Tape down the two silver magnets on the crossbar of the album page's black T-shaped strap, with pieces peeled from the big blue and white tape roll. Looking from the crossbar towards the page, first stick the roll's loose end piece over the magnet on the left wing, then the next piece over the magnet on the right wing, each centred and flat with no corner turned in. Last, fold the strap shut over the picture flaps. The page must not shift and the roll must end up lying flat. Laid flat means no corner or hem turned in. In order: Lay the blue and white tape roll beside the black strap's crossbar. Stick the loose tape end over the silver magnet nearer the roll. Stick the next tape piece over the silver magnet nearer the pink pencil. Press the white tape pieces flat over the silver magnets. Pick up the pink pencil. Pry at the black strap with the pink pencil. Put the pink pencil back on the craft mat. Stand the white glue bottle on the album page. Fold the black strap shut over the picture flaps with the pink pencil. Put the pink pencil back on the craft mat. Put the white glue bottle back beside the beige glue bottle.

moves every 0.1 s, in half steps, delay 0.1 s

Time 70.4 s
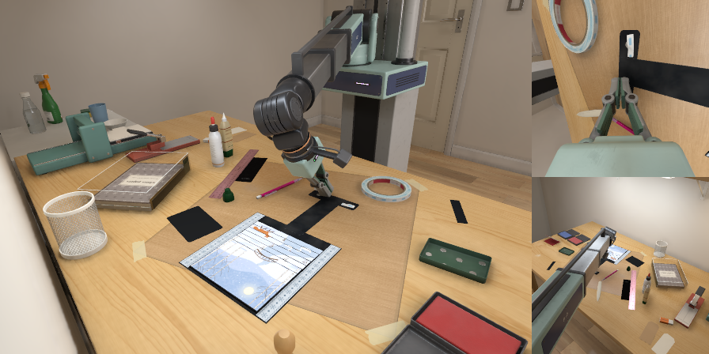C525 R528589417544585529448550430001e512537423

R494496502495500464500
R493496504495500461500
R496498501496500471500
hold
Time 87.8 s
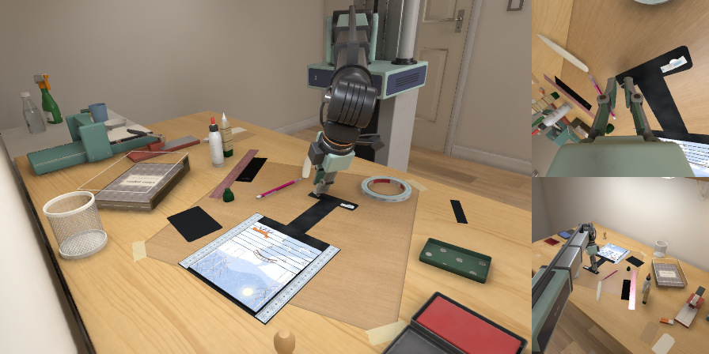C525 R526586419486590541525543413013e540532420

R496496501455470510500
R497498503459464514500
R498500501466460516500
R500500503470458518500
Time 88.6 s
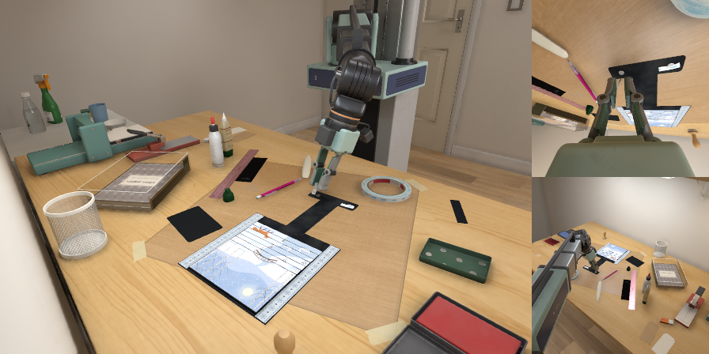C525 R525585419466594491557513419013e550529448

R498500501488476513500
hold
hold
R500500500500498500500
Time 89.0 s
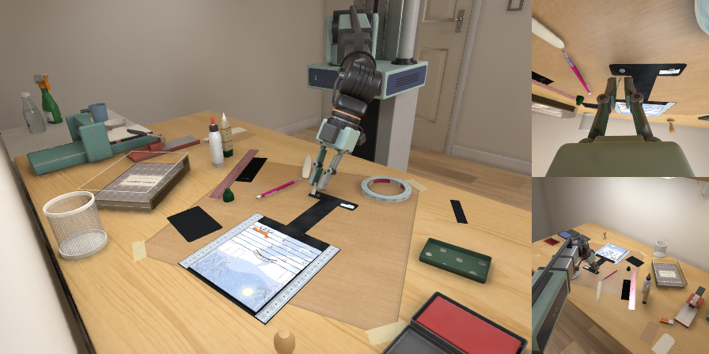C525 R525585420460589478568513428013e552531456

hold
hold
hold
R500500500500500500487
hold
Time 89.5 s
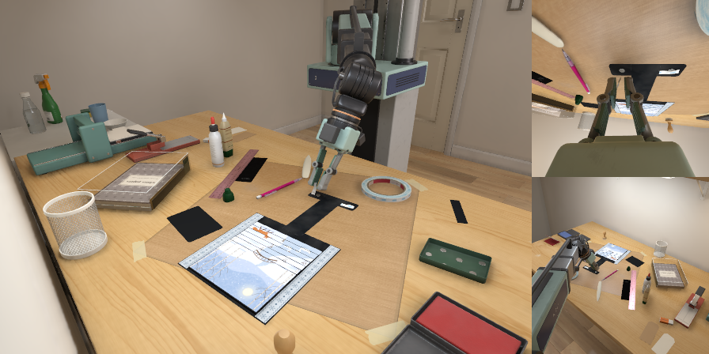C525 R525585420460589478569513429013e552531456

hold
hold
hold
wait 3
R502500499521506500500
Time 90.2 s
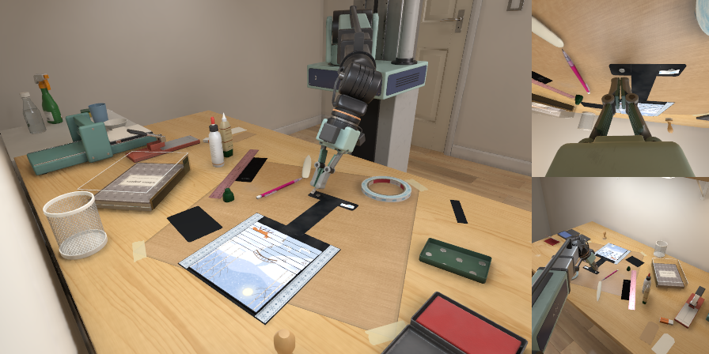C525 R525585420460589478569513429001e552531456

R502500499541510498500
R503498495558512500500
R503498495564510500500
R503498495567508500500
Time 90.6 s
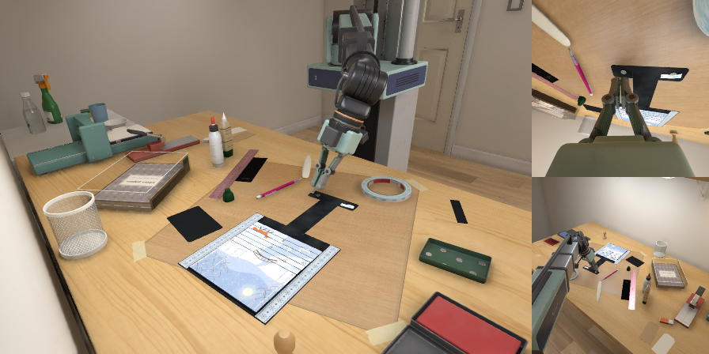C525 R525585419460592495566525429001e552530446

R502500496567506500500
R502502496568504502500
R503504497562500501500
R503504497545500500500
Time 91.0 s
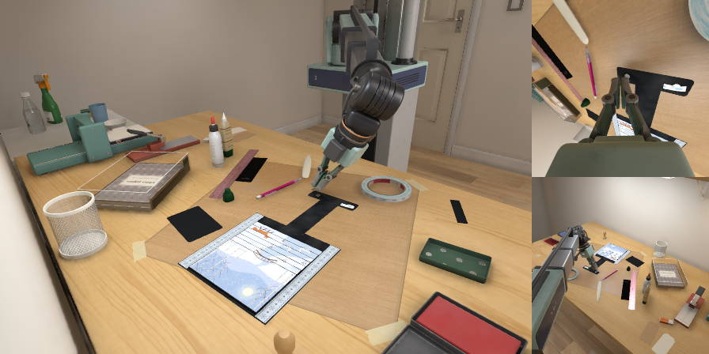C525 R525585419460586531563550441001e552533426

R502502499
hold
R500500500503500500500
hold
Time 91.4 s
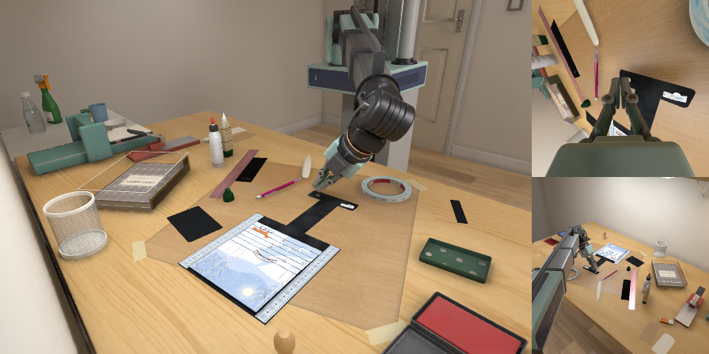C525 R526586418460579547563561452001e552538416

hold
R502506499
R502510499
R502514499
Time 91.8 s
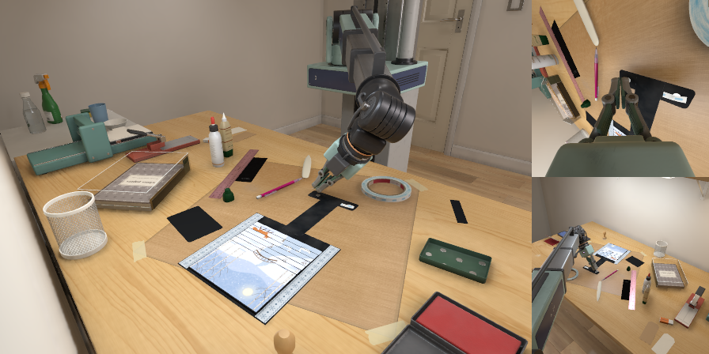C525 R526586418460578547563561452001e552538416

R502514499
R502510499495500497500
R502506499489500494500
R500504500482502489500
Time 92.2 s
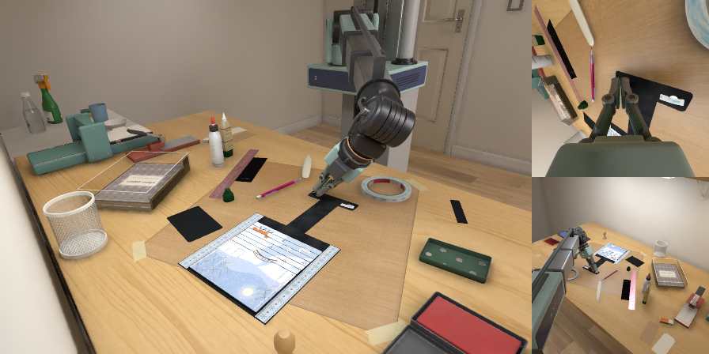C525 R526588418460579546564560452001e552540416

R500502500481502487500
R500502500485502489500
hold
R500502500496500498500
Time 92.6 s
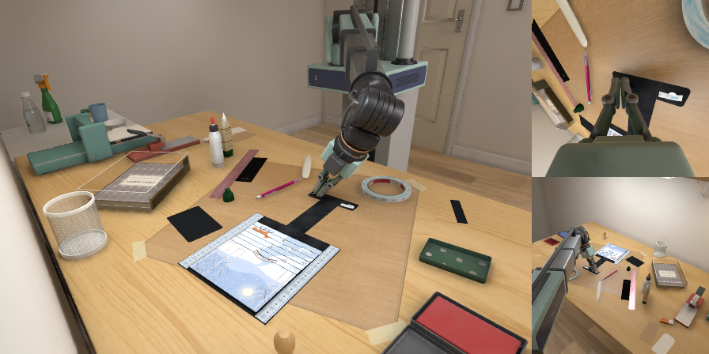C525 R526589418466586539567551446001e550537420

hold
hold
hold
R498500501492500494500
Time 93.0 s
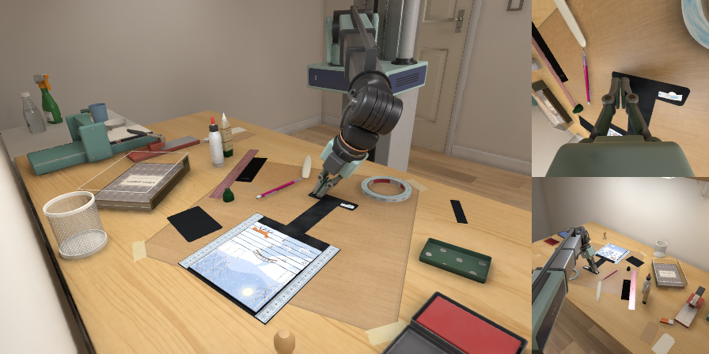C525 R526589418466586538567550445001e549536421

R498500501484500488500
R497500503476502481500
R498500504473502478500
R498502504473502478500
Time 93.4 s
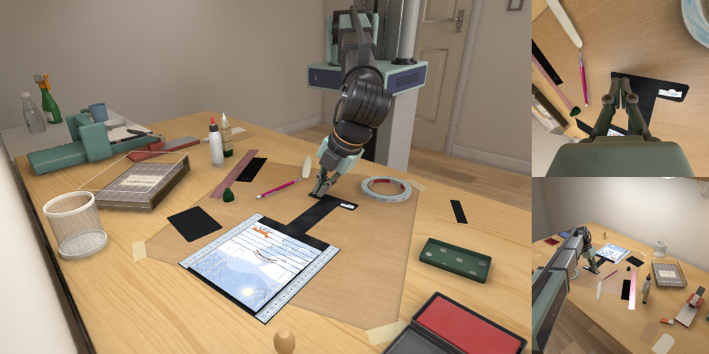C525 R526589418473591530570540441001e547534424

R497500503476500481500
R498500501482500486500
hold
hold
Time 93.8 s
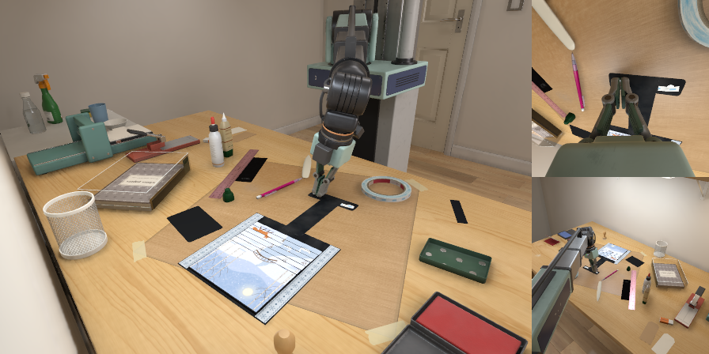C525 R525589419482597518573525436001e541531432

hold
hold
R498500501489500491500
R497500503477500480500
R494500505468500470500
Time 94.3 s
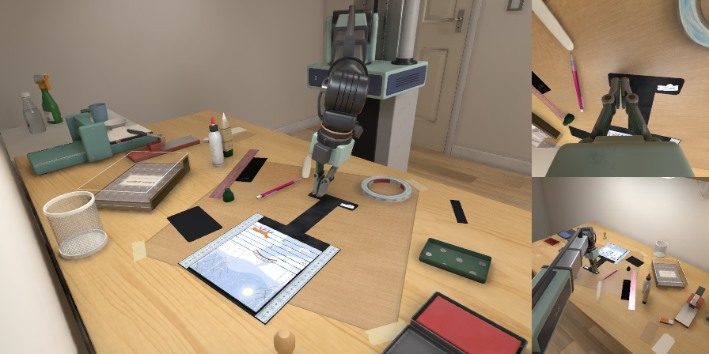C525 R525589419484597516573523436001e540531433

R495500504467500465500
R495500504466502464500
R495498504468500464500
R494498505468500464500
